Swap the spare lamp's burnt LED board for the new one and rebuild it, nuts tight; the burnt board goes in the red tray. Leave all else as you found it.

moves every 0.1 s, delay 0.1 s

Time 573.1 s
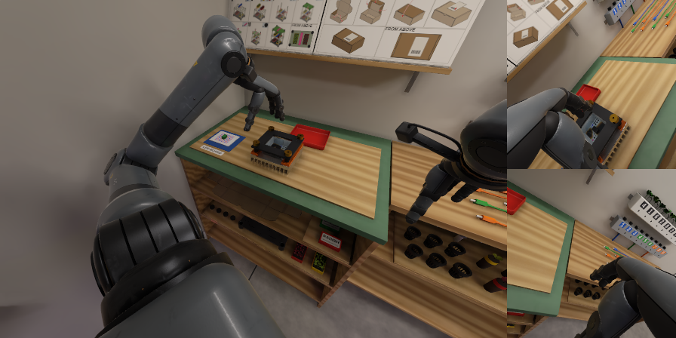C541 R580569307500600500580500560096t517487622i529606624m506607625r482607621e605531215 L505560373500600501420501440096t517513622i529394623m506393625r482393621e425573333 E553541

hold
R500499500 L500498500
R500495500e500495500 L500495500e500495500
R500490500e500490500 L500490500e500490500
R500486499e500486500 L500486499e500486499
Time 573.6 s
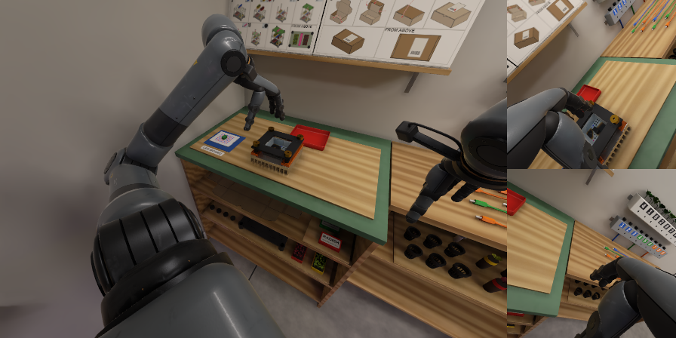C541 R580569308500600500580500560096t517487622i529606624m506607625r482607621e605531215 L505559373500600501420501440096t517513622i529394623m506393625r482393621e425572333 E553541

R500482499e500482500 L500482499e500482499
R500478500e500478500 L500478500e500478500
R500475500e499476500 L500475500e500476501
R500474500e499477500 L499474500e501476502
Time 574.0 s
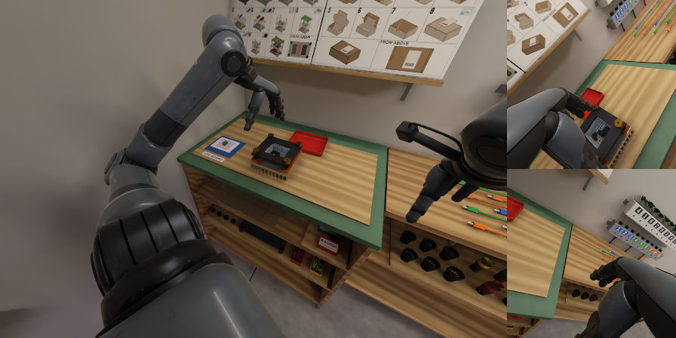C541 R580569308500600500580500560096t517487622i529606624m506607625r482607621e605533215 L505559373500600501420501440096t517513622i529394623m506393625r482393621e425574333 E553541

R500477500e500479500 L499477500e501479501
R500480500e500480500 L500480500e500480500
R500480500e500480500 L501480500e500480500
R500479499e500480500 L501479499e500479500
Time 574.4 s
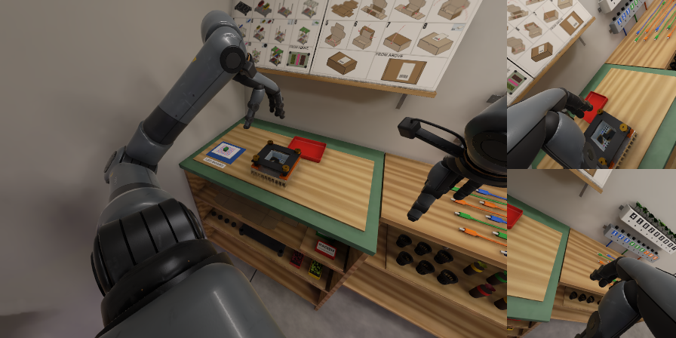C541 R580567308500600500580500560096t517487622i529606624m506607625r482607621e605531215 L505558374500600501420501440096t517513622i529394623m506393625r482393621e425572333 E553541

R500480499e500480500 L500480499e500480500
R500482500e500481500 L500481500e500482499
R500480500e500480500 L500481500e500481500
R500480500e500480500 L500480500e500480500
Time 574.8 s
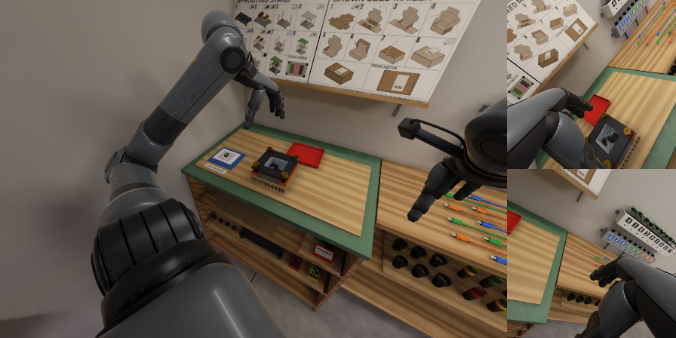C541 R580567307500600500580500560096t517487622i529606624m506607625r482607621e605531215 L505558373500600501420501440096t517513622i529394623m506393625r482393621e425572333 E553541

R500480500e500480500 L500479500e500480500
R500479500e500479500 L500478500e500479500
R500478500e500479500 L500479499e500479500
R500480500e500480500 L500481499e499480499
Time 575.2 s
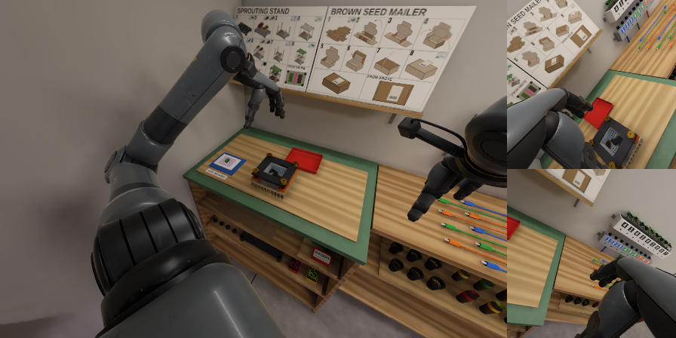C541 R580567307500600500580500560096t517487622i529606624m506607625r482607621e605532215 L505558374500600501420501440096t517513622i529394623m506393625r482393621e425573333 E553541

R500481500e500480500 L500481500e500481499
R500480500e500479500 L500479500e500479500
R500478499e500478500 L500478500e500478500
R500478499e500479500 L500479500e500479500
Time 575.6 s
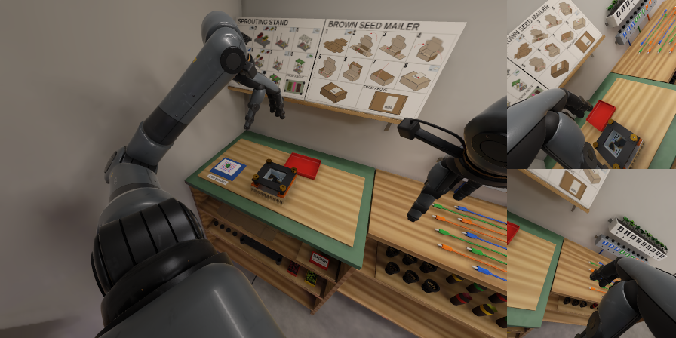C541 R580568307500600500580500560096t517487622i529606624m506607625r482607621e605531215 L505558373500600501420501440096t517513622i529394623m506393625r482393621e425572333 E553541

R500479500e500480500 L500479500e500480500
R500480500e500480500 L500480500e500480500
R500481500e500480500 L500480500e500480500
R500483500e500481500 L500482499e499482499
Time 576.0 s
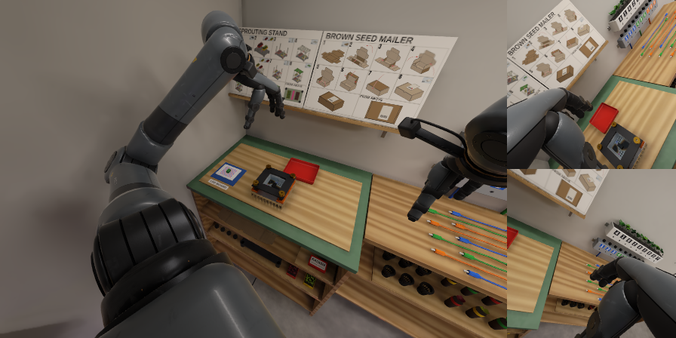C541 R580568307500600500580500560096t517487622i529606624m506607625r482607621e605531215 L505558374500600501420501440096t517513622i529394623m506393625r482393621e425572333 E553541

R500486500e501483500 L500486499e499484498
R500490499e501488500 L500491500e499489498
L500496500
R500499500
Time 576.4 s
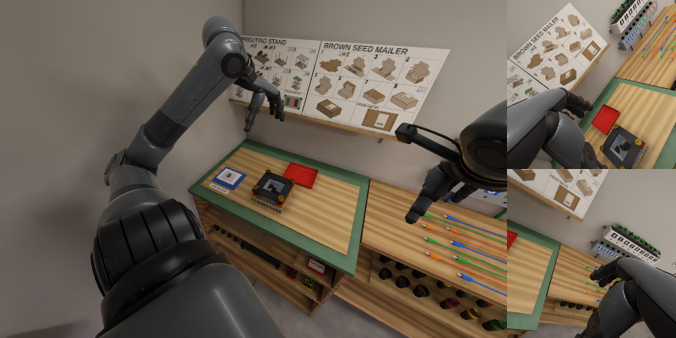C541 R580570307500600500580500560096t517487622i529606624m506607625r482607621e605532215 L505560373500600501420501440096t517513622i529394623m506393625r482393621e425573333 E553541

hold
hold
hold
hold
B500500504
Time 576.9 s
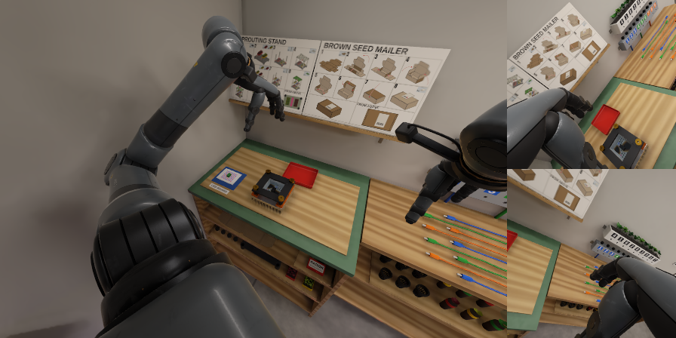C541 R580569307500600500580500560096t517487622i529606624m506607625r482607621e605532215 L505560373500600501420501440096t517513622i529394623m506393625r482393621e425573332 E553541

L500499500 B501500513
B503500526
R499500501 L498500501 B504500539
B505500550
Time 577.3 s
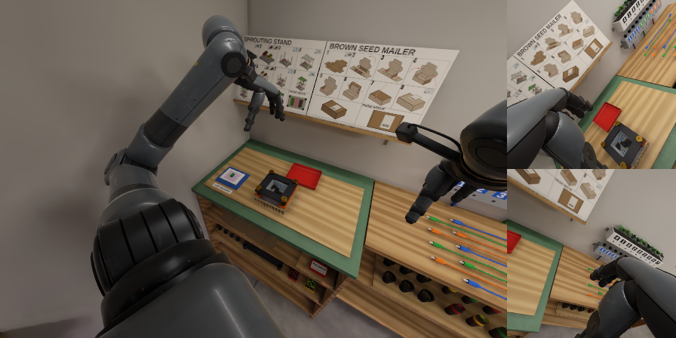C541 R580569308500600501580500560096t517487622i529606624m506607625r482607621e605532217 L505559373500600501420501440096t517513622i529394623m506393625r482393621e423573332 E553541

R498500502 B506500559
L498500501 B507500565
B507500571
B507501574
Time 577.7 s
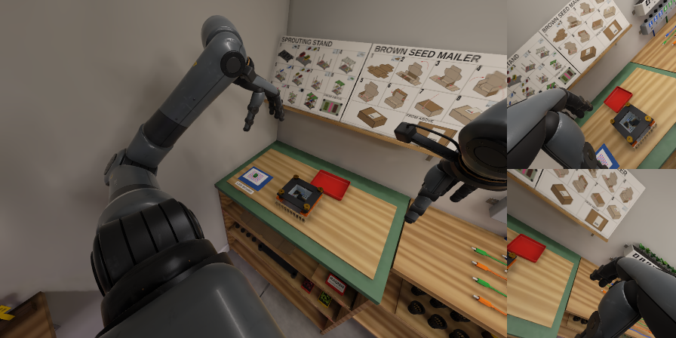C541 R580569308500600500580500560096t517487622i529606624m506607625r482607621e605532218 L505560374500600501420500440096t517513622i529394623m506393625r482393621e422573331 E553541

L499499499 B508501577
R499499500 B508501576
B508501574
B507501569
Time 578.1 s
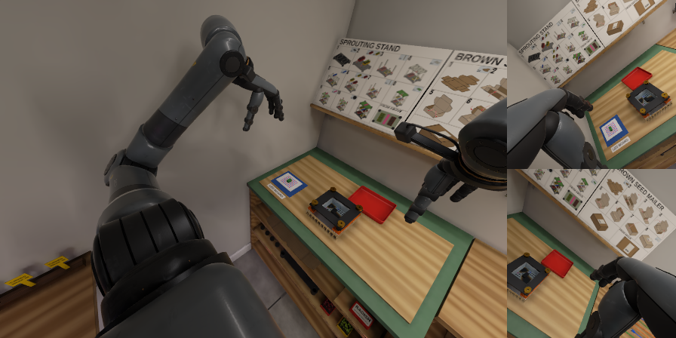C541 R580569308500600500580500560096t517487622i529606624m506607625r482607621e605531218 L505560374500600501420501440096t517513622i529394623m506393625r482393621e422573331 E553541

B506501563
B505500555
B505500546
L501499499 B504500536
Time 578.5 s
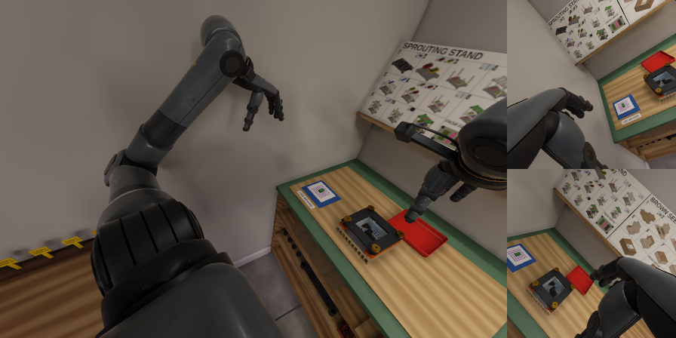C541 R580569308500600500580500560096t517487622i529606624m506607625r482607621e605531217 L505560373500600501420501440096t517513622i529394623m506393625r482393621e423573331 E553541

R501500499 L502500499 B503500524
L502500499 B501500511
R502500498 L502499499 B504500500
B514500492
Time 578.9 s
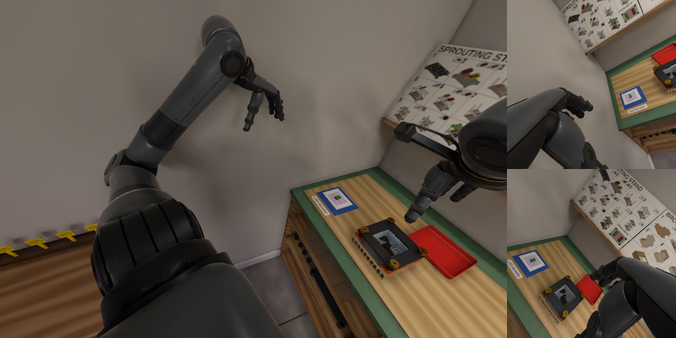C541 R580569308500600500580500560096t517487622i529606624m506607625r482607621e605531215 L505560373500600501420501440096t517513622i529394623m506393625r482393621e425573332 E553541

R502500499 B527500486
B540499480
B550499475
L507503504 B556499473
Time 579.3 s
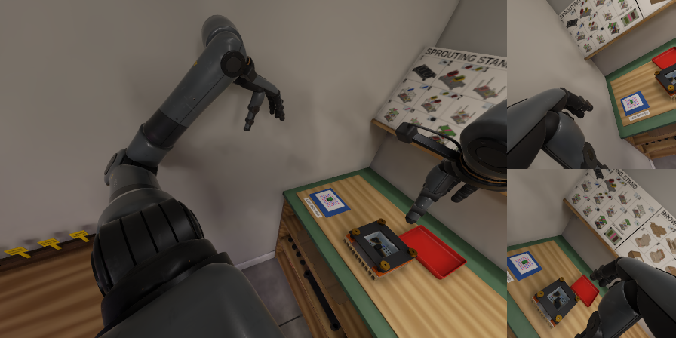C541 R580569308500600501580499560096t517487622i529606624m506607625r482607621e609532216 L505559374501600501420501440096t517513622i529394623m506393625r482393621e430573336 E553541

L504501500 B558499473
B557498472
B552499474
B544499480
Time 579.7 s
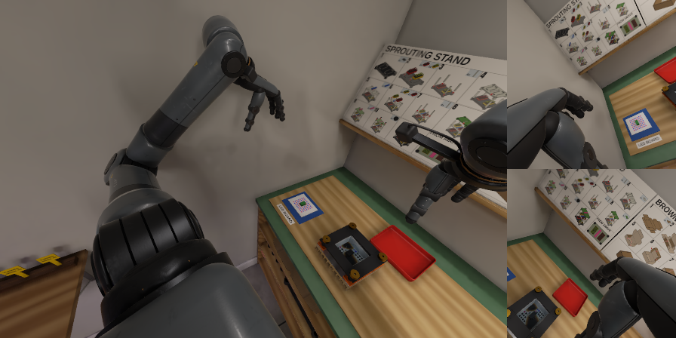C541 R580569307500600500580500560096t517487622i529606624m506607625r482607621e607531215 L505560373500600501420500440096t517513622i529394623m506393625r482393621e428573334 E553541

L498499499 B534499486
L496499499 B521500490
hold
hold
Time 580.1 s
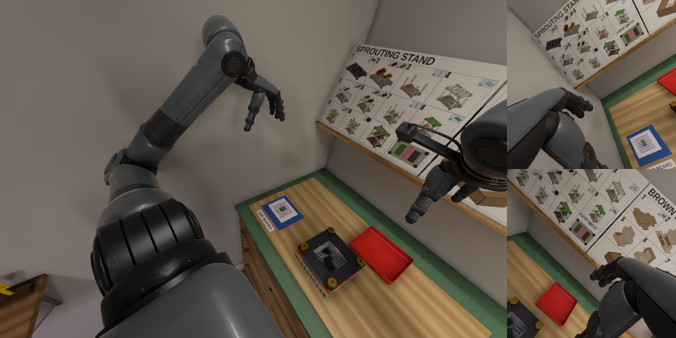C541 R580570307499600500580501560096t517487622i529606623m506607625r482607621e603531214 L505560373499600500420500440096t517513622i529394623m506393625r482393621e423573331 E553541

hold
hold
hold
hold
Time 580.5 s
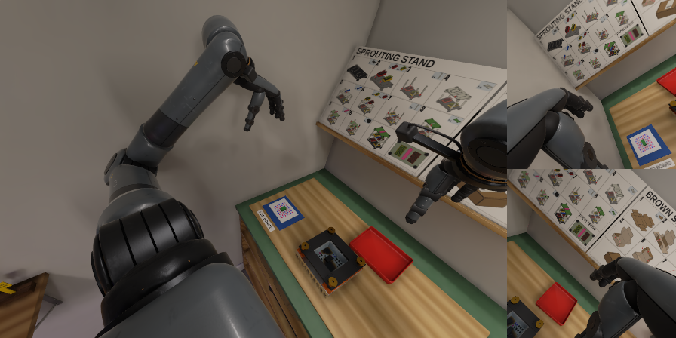C541 R580569308500600501580500560096t517487622i529606623m506607625r482607621e606532215 L505559374500600501420501440096t517513622i529394623m506393625r482393621e426573333 E553541

hold
hold
hold
hold
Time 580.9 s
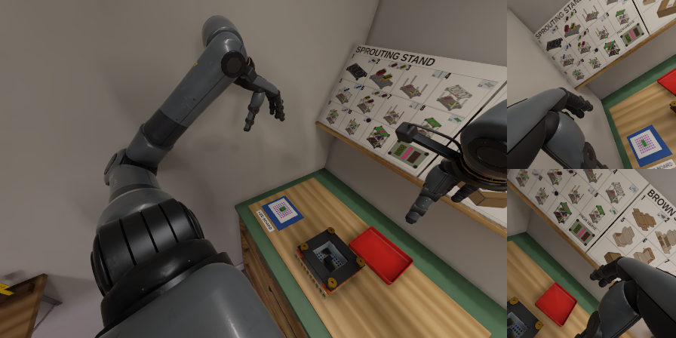C541 R580569307500600500580500560096t517487622i529606623m506607625r482607621e605532215 L505560373500600501420500440096t517513622i529394623m506393625r482393621e425573333 E553541

hold
Lr500502501
Lr502525501
Lr505554485
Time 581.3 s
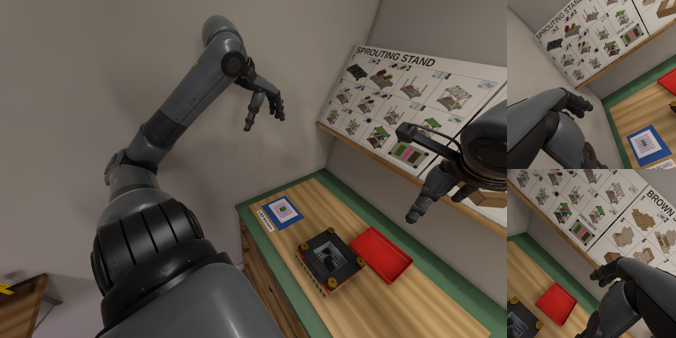C541 R580569307500600500580500560096t517487622i529606623m506607625r482607621e605531214 L505560373500600501420500440096t517513622i529394623m506393625r482395622e425573332 E553541

Lr504558459
Lr502537448
hold
hold
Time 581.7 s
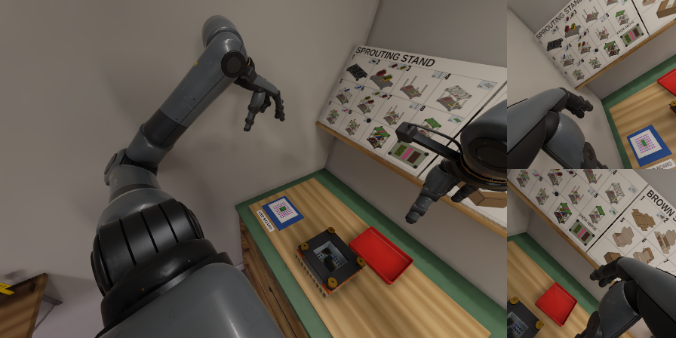C541 R580569307500600500580500560096t517487622i529606623m506607625r482607621e605532215 L505560373500600501420501440096t517513622i529394623m506393625r487458583e425573333 E553541

Lr500500495
E497501
E479508
E448521
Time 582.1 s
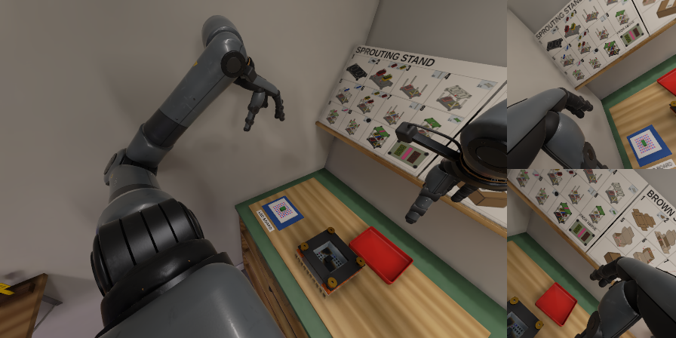C541 R579569308500600500579500561096t517487622i529606623m506607625r482607621e605531216 L504560374500600501421501439096t517513622i529394623m506393625r487460567e424573332 E553541

E416534
E393542
E389544
E405538
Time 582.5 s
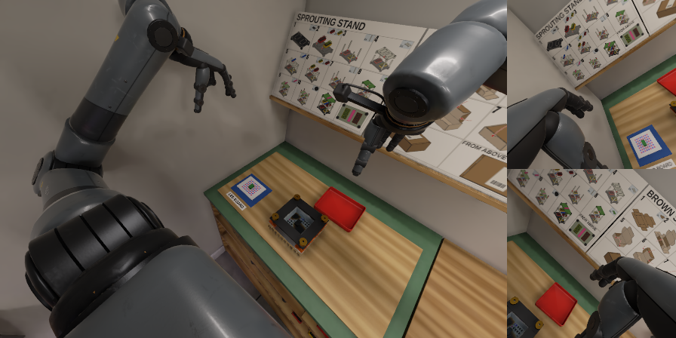C549 R547566334500600500553500585096t517487622i529606623m506607625r482607621e603529256 L453557368500600501447501415096t517513622i529394623m506393625r487460567e393570301 E532550

E437525
hold
hold
hold
